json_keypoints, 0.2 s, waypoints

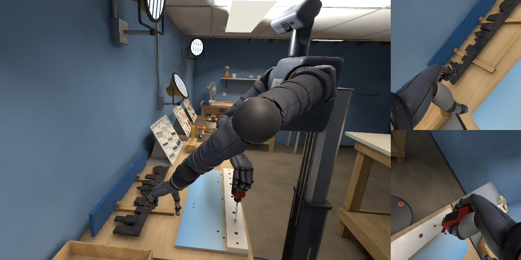R 243 164 202, 6 5 -100, -49 87 2, 36, tips 16 20 124, 21 71 126, 4 71 126, -13 71 121, -28 67 109. L 522 239 124, 0 0 -100, -94 34 0, 84, tips 15 3 124, 21 -96 125, 4 -96 125, -13 -97 122, -28 -97 106. Base. Camera 375 884 614, 7 -96 -27, -100 -8 4
{"right": {"points": [235.7, 157.6, 321.2, 256.2, 139.5, 201.1, 229.1, 188.2, 202.1], "thumb": [15.7, 20.2, 124.5], "index": [21.2, 70.7, 125.5], "middle": [4.4, 71.1, 125.6], "ring": [-12.8, 70.9, 120.7], "little": [-27.8, 66.8, 108.9]}, "left": {"points": [521.3, 239.0, 243.7, 472.9, 256.5, 123.6, 570.2, 221.1, 123.8], "thumb": [14.7, 2.6, 123.9], "index": [21.0, -96.2, 125.3], "middle": [4.0, -95.6, 125.2], "ring": [-12.8, -96.5, 121.5], "little": [-28.0, -96.9, 106.2]}, "base": [0.0, 0.0, 0.000]}

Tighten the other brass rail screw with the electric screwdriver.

{"right": {"points": [236.0, 157.1, 316.1, 252.9, 145.1, 196.2, 233.0, 180.7, 196.7], "thumb": [17.7, 62.1, 108.5], "index": [20.3, 48.7, 118.6], "middle": [5.1, 59.2, 121.7], "ring": [-12.4, 64.1, 119.0], "little": [-27.7, 66.7, 108.9]}, "left": {"points": [521.4, 239.1, 243.5, 473.0, 256.6, 123.4, 570.3, 221.2, 123.6], "thumb": [14.8, 3.4, 123.9], "index": [21.0, -96.3, 125.3], "middle": [4.0, -95.5, 125.2], "ring": [-12.8, -96.9, 121.5], "little": [-27.9, -96.1, 106.3]}, "base": [0.0, 0.0, -0.001]}
